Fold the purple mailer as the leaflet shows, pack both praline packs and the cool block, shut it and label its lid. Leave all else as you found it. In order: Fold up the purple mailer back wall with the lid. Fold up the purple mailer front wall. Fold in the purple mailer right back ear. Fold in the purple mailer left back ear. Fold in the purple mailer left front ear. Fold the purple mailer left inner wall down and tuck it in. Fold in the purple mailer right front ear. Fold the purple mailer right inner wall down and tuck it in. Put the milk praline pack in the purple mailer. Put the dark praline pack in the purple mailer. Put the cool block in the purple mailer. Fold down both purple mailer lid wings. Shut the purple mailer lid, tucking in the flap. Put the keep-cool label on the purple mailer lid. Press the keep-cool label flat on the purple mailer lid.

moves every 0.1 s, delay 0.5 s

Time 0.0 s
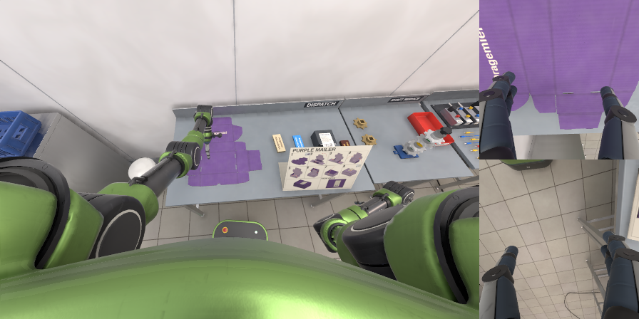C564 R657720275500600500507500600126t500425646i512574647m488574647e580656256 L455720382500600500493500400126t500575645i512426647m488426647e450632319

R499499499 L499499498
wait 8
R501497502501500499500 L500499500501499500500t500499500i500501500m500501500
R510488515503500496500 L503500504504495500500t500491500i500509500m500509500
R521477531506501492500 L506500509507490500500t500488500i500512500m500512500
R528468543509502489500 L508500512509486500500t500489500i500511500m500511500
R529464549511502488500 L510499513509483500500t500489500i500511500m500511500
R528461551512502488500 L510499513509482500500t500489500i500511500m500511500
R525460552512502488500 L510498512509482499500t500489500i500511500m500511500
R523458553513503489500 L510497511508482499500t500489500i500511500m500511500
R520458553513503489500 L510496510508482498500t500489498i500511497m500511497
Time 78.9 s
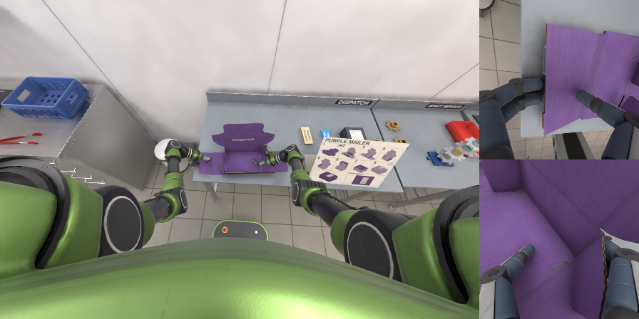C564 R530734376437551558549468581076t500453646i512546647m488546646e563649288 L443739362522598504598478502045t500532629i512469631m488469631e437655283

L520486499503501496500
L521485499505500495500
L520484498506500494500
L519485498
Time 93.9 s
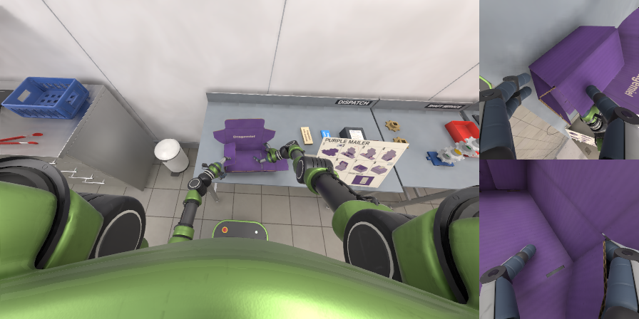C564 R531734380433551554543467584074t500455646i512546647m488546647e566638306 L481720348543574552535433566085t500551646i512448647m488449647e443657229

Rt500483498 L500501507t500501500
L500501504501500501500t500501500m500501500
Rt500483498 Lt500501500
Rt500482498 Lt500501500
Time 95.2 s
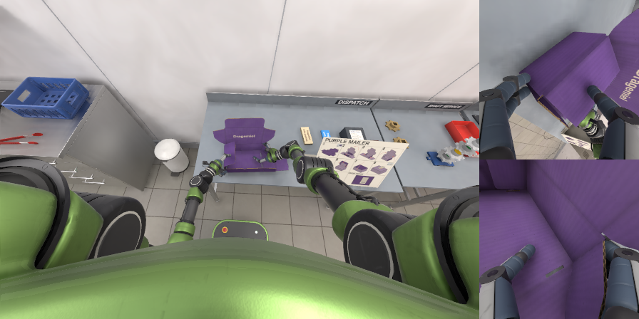C564 R531734381433551554543467584075t500454645i512546647m488546647e566638306 L481720353542573554533432565088t500553646i512448647m488448646e443658232

Re494531473 Le500510496
Re495529475 Le500511496
Re495527478 Le500511496
Re496524481 Le500511496
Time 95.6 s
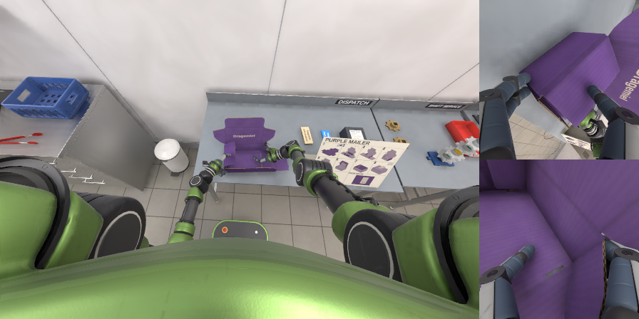C564 R531733381433551554543467584076t500453645i512546647m488546647e566639304 L481719353542573554534432565088t500553646i512448647m488448646e443657232

Re496520485 Lm500502500
Lt500499500
L500500500
hold
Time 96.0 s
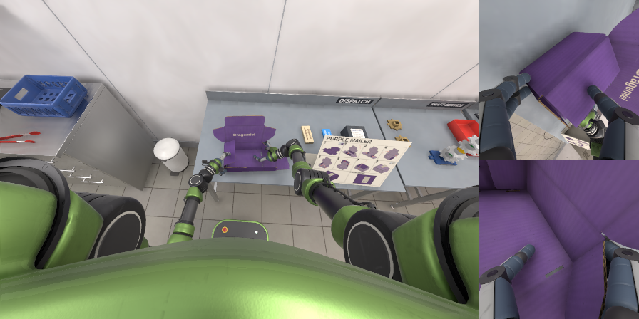C564 R531729381433551554543467584076t500453645i512546647m488546647e564644297 L481716353542573554534432565088t500553646i512448647m488448647e443657231

Rt500482499
hold
hold
R497511494t500501500i500494500 L502500500501502505500t500498500i500501500
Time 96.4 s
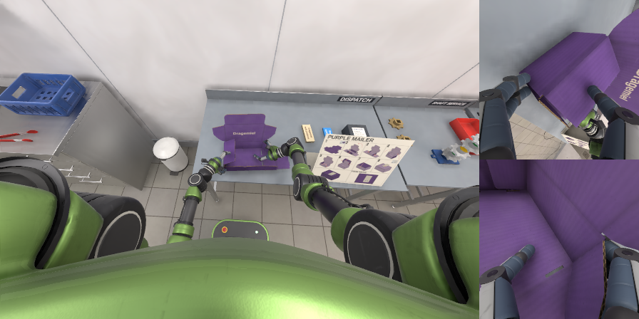C564 R531727381433551554543467584076t500453645i512546647m488546647e564647293 L481713353542573554534432565088t500553646i512448647m488448647e443657230

R497512494t500498500i500500499 L504500499502504510500t500495500i500503500m500504500
R498512495t500502500i500498500m500497500 L506499499503506515500t500493500i500504500
R499512497t500503500i500496500m500494500 L507499499503507516500i500504500m500505500
L508499500503507517500t500494500i500505500m500506500
R500512499t500505500i500491500m500492500 L508500500502506516500t500494500i500505500m500507500
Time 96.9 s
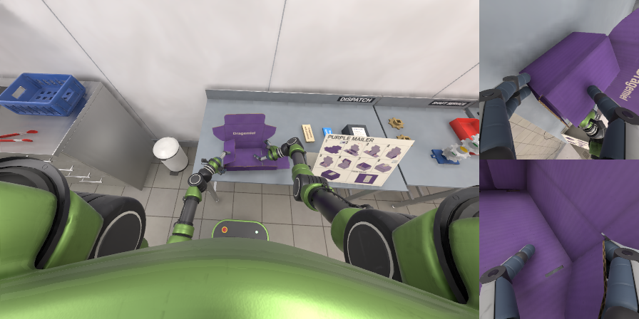C564 R531726381433551555543467584076t500453646i512546647m488546647e563647293 L481713353542573554534432565088t500553645i512448647m488448647e443657230

Rt500505500i500491500 L506500501502505512500
Ri500491500
Li500502500m500506500
R500511499 L501501501t500499500i500501500m500505500
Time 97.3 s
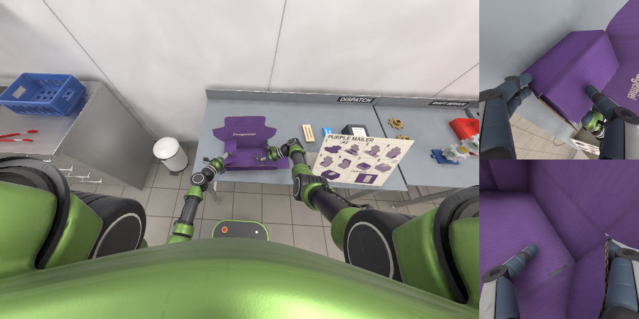C563 R531727380433551554543468584069t500459645i512546646m488544647e564647294 L482713353535576554546436561081t500549645i512451647m488450647e442657231

hold
Lt500501500m500504500
hold
Li500499500
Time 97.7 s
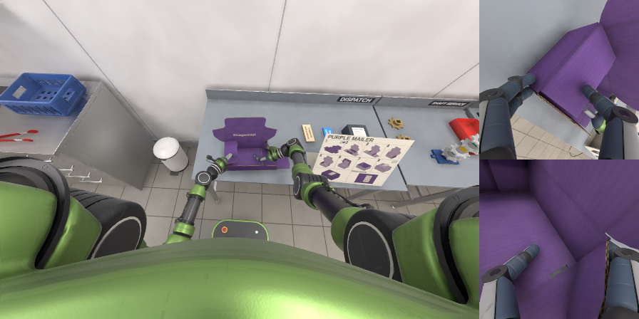C563 R531727380433551554543468584064t500461645i512543646m488541647e564646295 L484713353527579555558441557073t500544645i512456647m488452647e440657231

L501503501498502501500m500503500
L502506501495505503500
L502509501493509505500t500501500
L502511501492511506500
L501511501490509507500t500497500i500502500
L502510502489504509500t500492500i500505500m500504500
